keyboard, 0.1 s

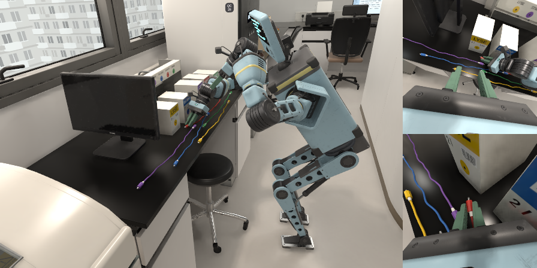R -103 638 1378, -53 70 -48, -68 0 74, 13. L 34 386 1232, -64 75 18, 26 0 96, 38. Base. Camera 1504, -3 45 89, 100 6 0

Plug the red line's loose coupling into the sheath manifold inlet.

R> x13
